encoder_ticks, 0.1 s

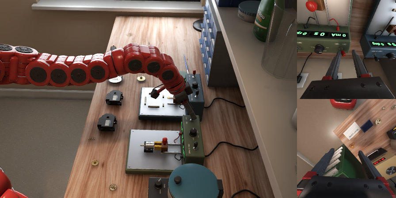R joints -26 35 0 1 0 -36 26, 664 103 288, 0 0 -100, 0 100 0, 80. L joints 97 23 -24 7 -15 -25 -1, 445 776 140, 27 38 -88, -82 58 -1, 36. Torso joints 724. Camera 912 122 879, -56 52 -65, 68 74 0
1756,2449,2044,2056,2050,1636,2348,80,3150,2307,1780,2130,1875,1763,2042,36,724

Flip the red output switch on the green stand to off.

1755,2449,2044,2057,2050,1635,2348,80,3150,2306,1778,2131,1869,1761,2043,35,724
